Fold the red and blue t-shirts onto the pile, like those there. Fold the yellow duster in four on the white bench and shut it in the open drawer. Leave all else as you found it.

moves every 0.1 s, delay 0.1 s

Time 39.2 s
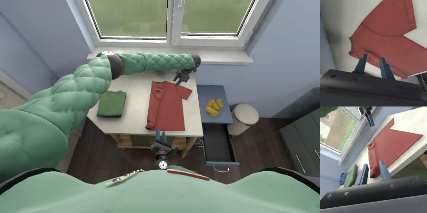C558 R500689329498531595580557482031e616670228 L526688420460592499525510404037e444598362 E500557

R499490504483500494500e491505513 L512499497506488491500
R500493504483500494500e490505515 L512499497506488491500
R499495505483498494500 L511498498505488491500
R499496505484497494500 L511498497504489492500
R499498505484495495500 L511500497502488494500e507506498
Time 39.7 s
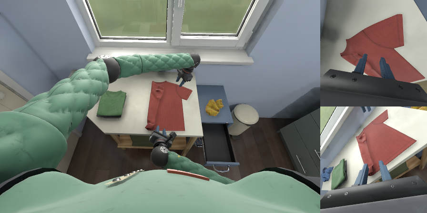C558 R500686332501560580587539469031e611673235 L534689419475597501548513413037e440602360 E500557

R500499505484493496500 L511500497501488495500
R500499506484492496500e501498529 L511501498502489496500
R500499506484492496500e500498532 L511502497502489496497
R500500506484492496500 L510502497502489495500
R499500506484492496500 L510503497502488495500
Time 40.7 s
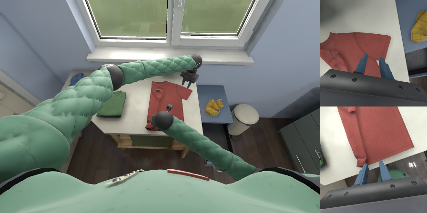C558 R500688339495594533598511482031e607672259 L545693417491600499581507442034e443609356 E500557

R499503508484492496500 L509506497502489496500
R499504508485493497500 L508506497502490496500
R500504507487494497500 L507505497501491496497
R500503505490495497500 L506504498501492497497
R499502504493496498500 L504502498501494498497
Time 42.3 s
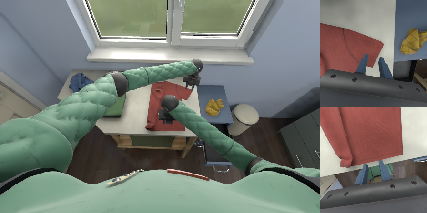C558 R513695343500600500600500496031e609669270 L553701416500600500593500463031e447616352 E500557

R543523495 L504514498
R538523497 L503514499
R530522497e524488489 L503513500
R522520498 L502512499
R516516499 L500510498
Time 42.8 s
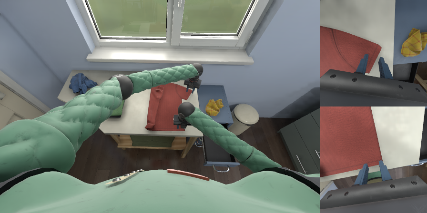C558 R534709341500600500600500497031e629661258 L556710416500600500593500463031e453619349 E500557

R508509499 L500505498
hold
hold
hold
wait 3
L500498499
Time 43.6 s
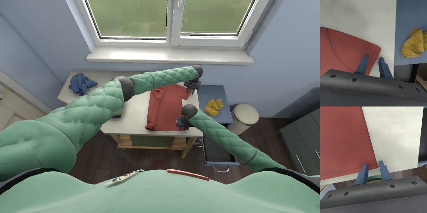C558 R537712341500600500600500496031e630661257 L556712416500600500593500463031e454619349 E500557

hold
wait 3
R499500499 L499499499
R499501499 L499500499
R499502499 L499501499
R499502499 L499501499
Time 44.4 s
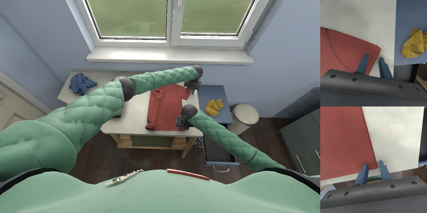C558 R537712341500600500600500496031e630661257 L556712416500600500593500463031e455620349 E500557

R499501499 L499500499
R499502499500500500496 L498500499500500500496
R498502500 L497501500
R497501500500500499492 L496501500500500500491
R497501499 L496501500
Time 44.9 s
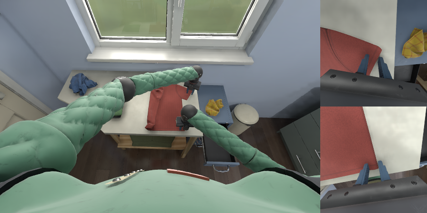C558 R536713342499600500600501496027e630661257 L556713417500600500593500463027e455620349 E500557

R497502499500500499493 L496501500500500500494
R496502499 L495501500
R496502499500500500495 L496500500500500499496
R496501499 L496501500
R497501499500500500497 L496501500500500500497
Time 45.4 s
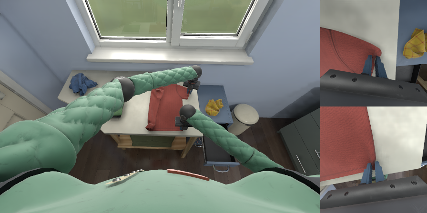C558 R535713342500600500600500497009e628662258 L555713417500600500593500463010e454620349 E500557

R496502499 L495501500
R496502499 L496500500500500500495
R496501499 L495500500
L496501500
R498502499
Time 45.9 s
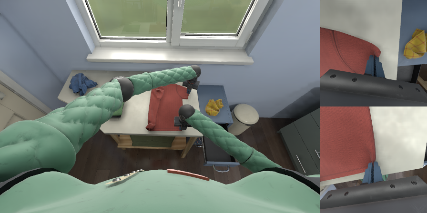C558 R533713342500600500600500497004e627662258 L553713418500600500593500463003e453620349 E500557

hold
hold
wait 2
R499499498 L497494499
R498496498 L496487499
R497492499500500499495 L494479499500499500500
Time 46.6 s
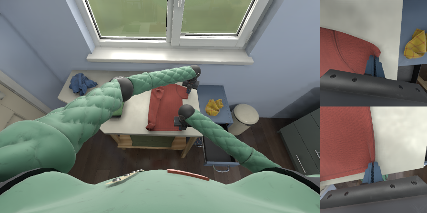C558 R533713342500600500600500497004e627662258 L553712418500600500593500463003e452620349 E500557

R497489499 L492474499500498500500
R496489498 L489473499500497500500
R494489499 L487474499500496500500
R493490500499500498500 L485476499499496498500e484493505
R493491499499500495500 L483479500499496496500
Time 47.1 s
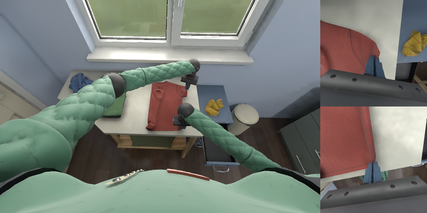C558 R531708341500600500600500497003e626663259 L548700417500600501594500467003e443617352 E500557

R491492499500500493500 L480481500499495494500
R490493499500500492500 L479483499499494492500
R491493500500500491500 L478485499499494491500
R491493499500500490500 L477486500499494490500
R491495499500500490500 L477489500499494490500
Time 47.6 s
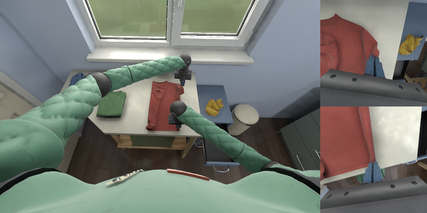C558 R527704341513599500599487497003e620665266 L538690418512599500597488477003e425616351 E500557

R490496499499500490500e483502522 L477491500498494490500
R490497499499500491500e490495530 L479494500498494491500
R491497500500500492500e503481547 L480496500498494492500
R491497500500500492500e510469561 L481497499498495492500
R492498500499500492500e507464566 L480498500498495492500
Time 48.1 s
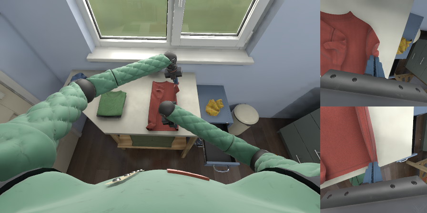C558 R523703341530595499595470497002e616662281 L527686418529596499595471489003e409621345 E500557

R492499499498500492500e500464564 L479499499498495491500
R491499498499500491500e493463563 L477501499498494490500
R490499498499500490500e485462562 L475504500497494489500
R490501499499501490500e478463558 L477507500497495489500
R490502499499501490500e473466552 L479509499497495489500
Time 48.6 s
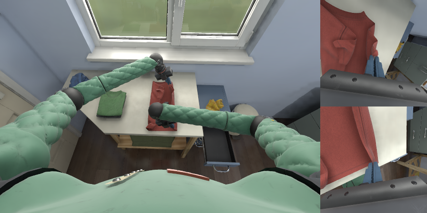C558 R519703341547588499588453498002e615642315 L515687418546589499589454500003e394626336 E500557

R491503499499500490500e470470545 L480511499497495489500
R492504499499500490500e468473538 L482514499497495490500
R494504499499501492500e471480528 L486514500497496492500
R495504499499501493500e476486520 L489514499498498493500
R497504498499500495500e481491514 L492513499498498495500
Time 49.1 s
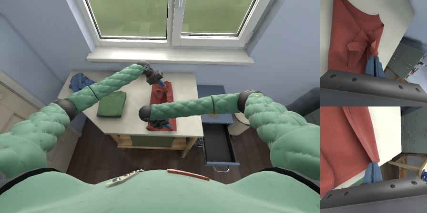C558 R515705341563578498578437497002e601627337 L505695419562578498578438511003e388634326 E500557

R499502499500500497500e486493510 L495510499499498496500
R500501499500500498500 L498505499
hold
hold
hold
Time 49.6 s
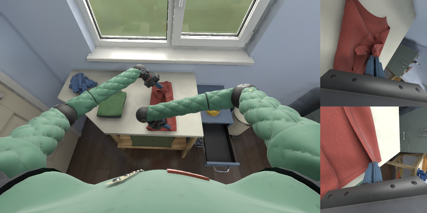C558 R514707341567574497574432498002e595624341 L502700419567574498574434513003e387637322 E500557

hold
hold
R502499499 L502499499
hold
L502498499
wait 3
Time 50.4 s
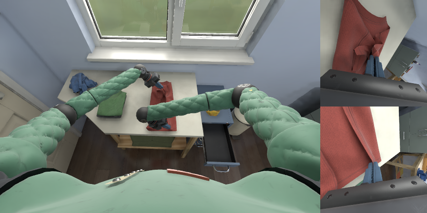C558 R514707341567574497574433498002e595624341 L503700419567574498574434513003e387637322 E500557

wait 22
R502498499501500503500e503494504 L508495499501501504500
R504497499501500506500e508487507 L516491499502503508500
R506496499500500508500e513480509 L525488499503505512500
R507495499500500510500e515476510 L531488498503506515500
R508495499501500511500e518475509 L532489498504506517500
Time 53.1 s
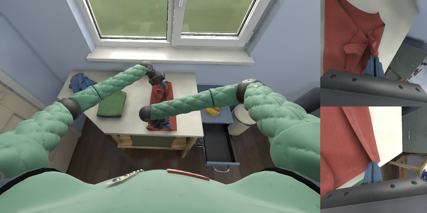C558 R516706341560580498580440497002e599619343 L511696418556583497583444507003e391634328 E500557

R508496499501500511500e522482502 L532491498504506517500
R508497499500500511500e526490494 L532494498504507517500
R508498498500500512500e530493490 L532496497503508517500
R509499499500500513500e532494488 L532499497503509517500
R509499500501500513500e533496485 L530501498503509516500
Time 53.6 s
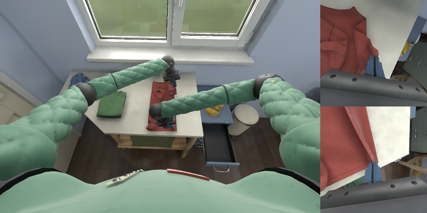C558 R520705341539592499592461497002e616610341 L530694418524597498597476490003e414622345 E500557

R509499499501500512500e533502480 L529503498502509515500
R508499499500500511500e529503480 L525504498502508513500
R506499500500500509500 L520503498502506511500
R504498500501500506500 L513502498501505508500
R501498499501500503500 L506501499501503504500
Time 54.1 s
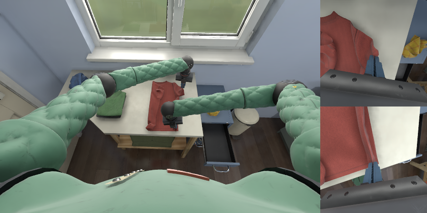C558 R523705341522597500597478497002e627610333 L541696417502600499597497477003e432617351 E500557

R499499499500500501500
hold
hold
hold
hold
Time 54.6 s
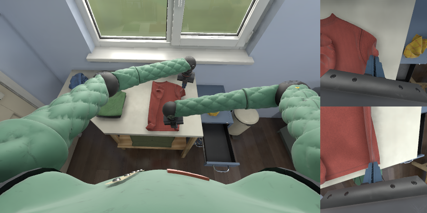C558 R524705341521598500598479497002e630609332 L542697417500600500597500476003e437616351 E500557

L499498498
hold
hold
hold
R498499499500500498500 L494500500500499497500
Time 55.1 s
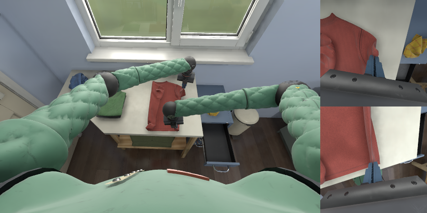C558 R524705341521598500598479497002e630609332 L542697417500600500597500476003e436616351 E500557

R496499499500500496500 L489502500499497493500
R493499499499500494500 L483504501499495488500e477511492
R491499499499500492500 L480505501499494485500
R491500499500500491500 L477504502498494484500
R492500499500500491500 L478502501498494484500
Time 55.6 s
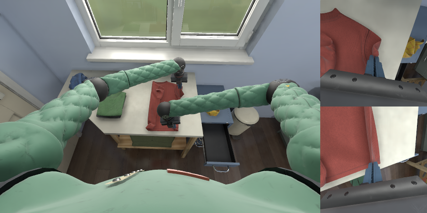C558 R521705341531595499595469497002e623611336 L535700418519598499597481484003e424621348 E500557

R493499499500500491500 L477500501498494484500
R492500499500500491500 L477500500497494484500
R492500499500500490500 L477500501497494484500
R491500499500500490500e471503512 L476500501497494484500e477515481
R491501498500500491500e471499514 L476500500497494486500e480512483
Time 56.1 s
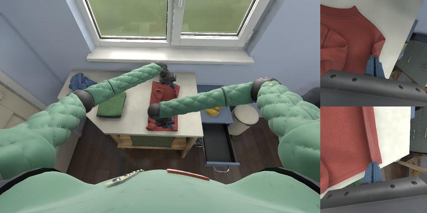C558 R517706341547588499588453497002e611614341 L523700419547588497588453496003e406630337 E500557

R491502499500500492500e471496514 L474501500496494487500
R492502499499500493500e472496513 L476502499496495489500
R492502499499500493500e472495513 L476504499496495491500
R493502498500500494500e474496511 L479505499496495493500
R494502499500500494500e476495510 L480505499496496493500
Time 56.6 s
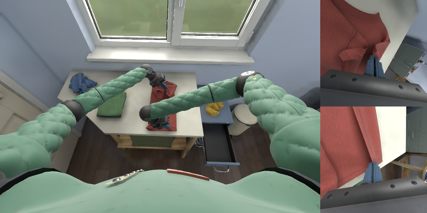C558 R513708341559580498580441498002e597612348 L510702420565576497576436509003e394636327 E500557

R495501500500500496500e479494509 L486504498497497494500
R496501499500500497500e483494507 L490503499498497496500
Re490497504 L495500499
hold
hold
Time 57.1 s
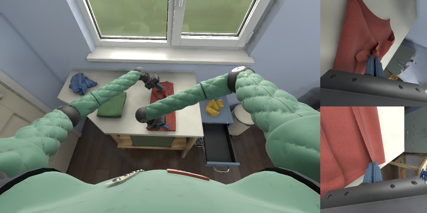C558 R511709341564577498577436498002e588609352 L504704419571571498570430515003e390639321 E500557

hold
hold
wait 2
L501499499
hold
L502498499
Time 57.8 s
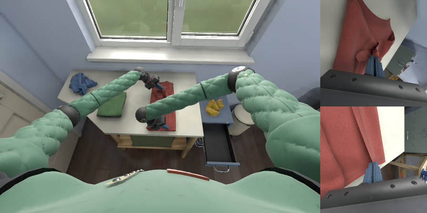C558 R511709341564577498577436498002e588609352 L504704419571571498570430515003e390639321 E500557

hold
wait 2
R500498499500500500514 L500498499500500500514
R500498499500500500507 L500498499500500500508
R500498499e495495503
R500497499e493491506 L500498499
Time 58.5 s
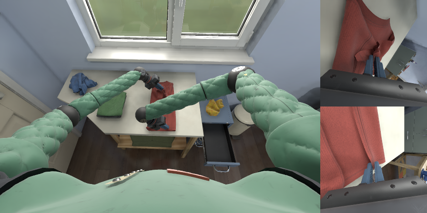C558 R511709341564577498577436498017e587609352 L504704419571571497570430515016e390639322 E500557

Re494493505 L499497499500500500503
R499498499500500500509 L498497499500500500509
R496498499500500501500 L497498500
R493498499500500502500 L494498499
R489499499500501503500 L488498499
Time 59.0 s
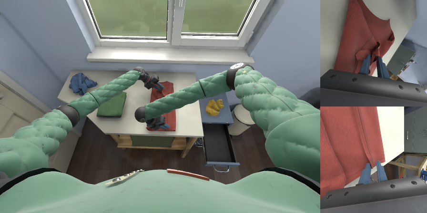C558 R510708341564577498577436498018e585607354 L502704420571571497570430515020e389639321 E500557

R486499500500500504500 L483498500
R489498499500497507500 L482498500502503503500
R495497499499495509504 L484497500504505506500
R500496499497492511500 L488495499505507509500
R502494498496490513507 L489494497506509511500
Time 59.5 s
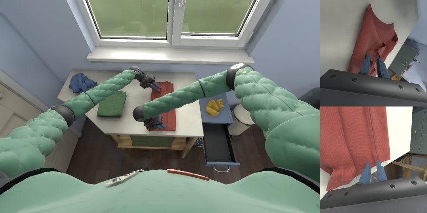C558 R505708341556583499583444501018e587607354 L494704420568574497573433511020e385637320 E500557

R504491498496489513500e526486500 L489490497507510511500
R503488497496489513500 L488488496507510512500
R503486497496489513500 L489486495507510512500
R505486496496489513504 L491485495506510511500
R507485496497490513500 L492485495506510511500
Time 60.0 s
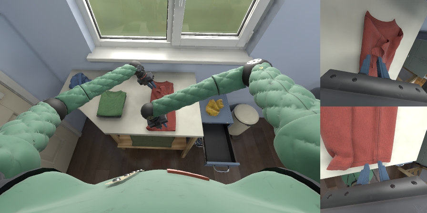C558 R505703340533594501592467523025e601600353 L487699418550587497586450488020e379628325 E500557

R508485496497492511500 L494485495505509510500
R507488497497493508500 L496487495504506508500
R506490497498495506500 L498490496503505506500e502490509
R503494498499497504500 L499494498
hold
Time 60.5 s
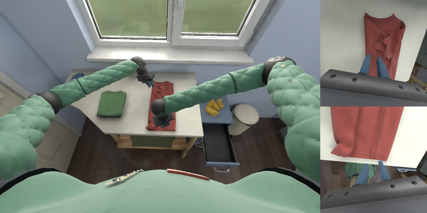C558 R508696339515599500591486538029e615594349 L484693416535594499590466472020e375621329 E500557

L499499498500500500500
hold
R501499499500500500503 L501499499
R502499499500496500500e499496502 L506499500501504502500
R504499499499491501500e501492503 L510499500502508504500
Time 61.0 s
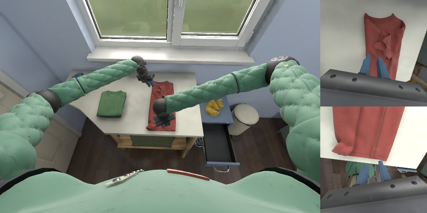C558 R508696339514599500591487539029e617594349 L484692416534594499590467471020e375620329 E500557

R505500499499486503500e505491501 L515499501503512506500
R506501499499483503500e506492500 L518500501503515507500
R506501499499482503500e505491501 L518501502503516508500
R506501499498481503500e505490501 L517502502503517508500
R505502499498481503503e506491500 L515503501503517508500
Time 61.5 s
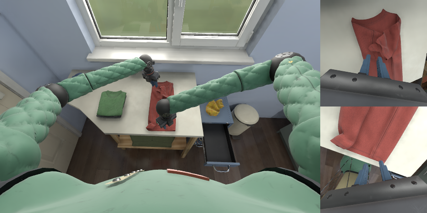C558 R511697339510600501578492562032e619589349 L491693417523597497583479449020e384618337 E500557

R505502499499481503500e505492500 L513504502504517508500
R505503499499482503500e505491501 L511505501504516508500
R505503499499482503504e504491501 L509505501503516508500
R505504499499481503500e503491501 L508505501503516508500
R504504499499482503500e502491502 L506508501503515507500
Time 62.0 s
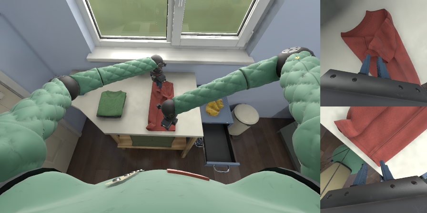C558 R513699339503600501551498586037e622584349 L498697419507600498565494424020e396614345 E500557

R504505500499482502500 L505511502502513504500
R504506500499481500503 L504514501501510501500
R504507500500483500500 L503516501501508500500
R503507499500485500500 L502517501500508500500
R502505499500488500500 L501514500500506500500
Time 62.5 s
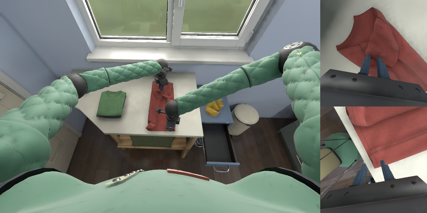C558 R516703340500600500518500598040e621581350 L501704420500600500546500411020e402614347 E500557

R501504500500491500500e500504499 L500510500501504500500
R500501499500495500500e501505498 L500504500
Re500503499 L500500499500501500500
R500499499
hold
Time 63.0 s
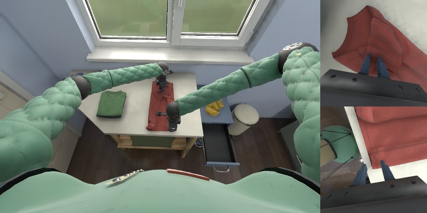C558 R517705340500600499504501600040e622581350 L501709420500600500539500408020e405616347 E500557

hold
hold
R498499499 L498499499
hold
R498499498
L499498499
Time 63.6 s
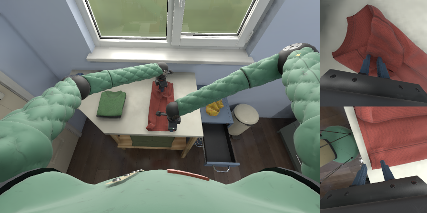C558 R517705340500600499504501600040e621582350 L501710421500600500539500408020e405616347 E500557

hold
hold
L496486496500502499505
L493474492500505499512
R499498499 L489471487500507500500
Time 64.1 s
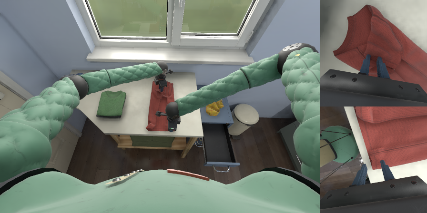C558 R516705339500600499504501600040e621582350 L500706420500600500537500407020e403615346 E500557

L488474481500508500512e482488501
L486482473500508500500
L486488466499507500503
L485492460499507500500
L485494456500507500503
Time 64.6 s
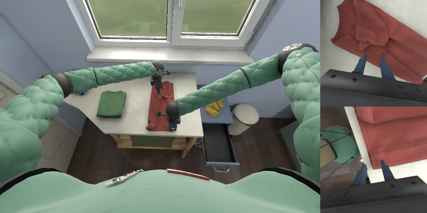C558 R517705340500600499504501600040e622582350 L493695404500600500522500402037e385610343 E500557

L485495451500507500500e474499487
L487496448499507500503e476499487
L488496448499507500500e478501486
L490498449499507500503e481502487
L493499451500507500500
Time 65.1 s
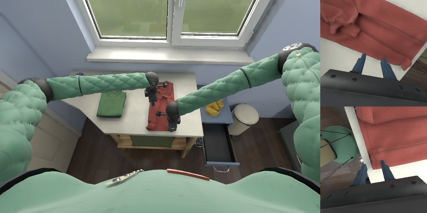C558 R517705340500600499504501600040e622582350 L486694379501600501510500400047e372609336 E500557

L495502453500506500500
L496506455499504500500
L496509456499504500503
L497510459500504500500
L498511463500503500500e497507492
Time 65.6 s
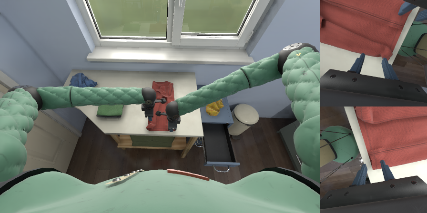C558 R517705340500600499504501600040e622582351 L484697354501600500500500400049e364612328 E500557

L499509471500502500500
L499507478499502501500
L500504487
L501500496500500500500
hold
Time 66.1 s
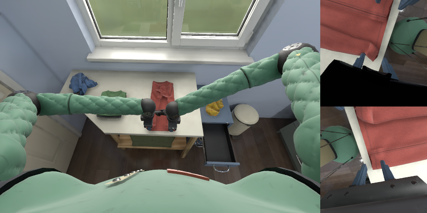C558 R517705340500600499504501600040e622582351 L483701343500600500497500400049e362615324 E500557

hold
L500499499
hold
hold
L501499499
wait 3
R500505499 L501508500
R500511500501499500500 L502517500
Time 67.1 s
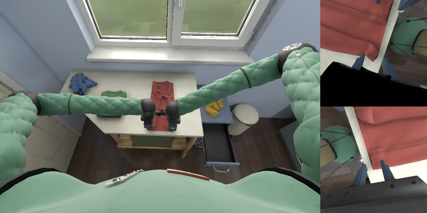C558 R517705340500600499504501600040e622582351 L483701343500600500497500400049e362615324 E500557

R500513500 L502521500
R500511500 L502519501
R500506499 L502511500
R500501499
hold
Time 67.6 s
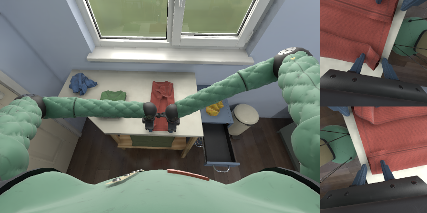C558 R517711341500600500503500600040e620586350 L484711343500600500497500400049e365620323 E500557

hold
hold
hold
R501499499
R502499499 L500499499
hold
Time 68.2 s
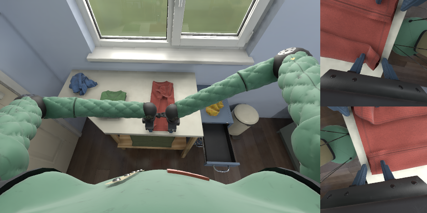C558 R517711341500600500503500600040e621586350 L484711343501600500497500400049e365620323 E500557

hold
R500498499
hold
R500500499
L500500499
R500501499 L500501499
